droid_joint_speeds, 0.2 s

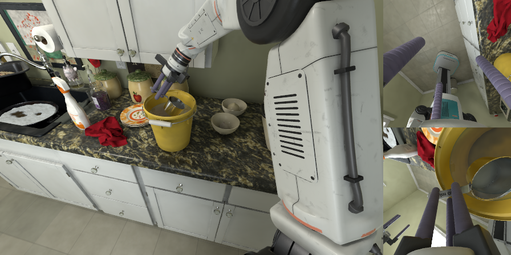R joints 154 3 -14 86 64 -76 -13, 695 -241 261, 28 51 -81, 12 -86 -50, 29. L joints 146 9 16 54 23 -116 81, 690 249 366, 0 0 -100, 57 -82 0, 116. Torso joints 712. Camera 129 -46 570, 65 -41 -64, -53 -85 0

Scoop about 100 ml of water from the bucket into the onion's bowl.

[0.03, 0.00, 0.01, -0.04, -0.02, -0.05, 0.08, 1.00, 0.00, 0.00, 0.00, 0.00, 0.00, 0.00, 0.00, 0.00, 0.000]
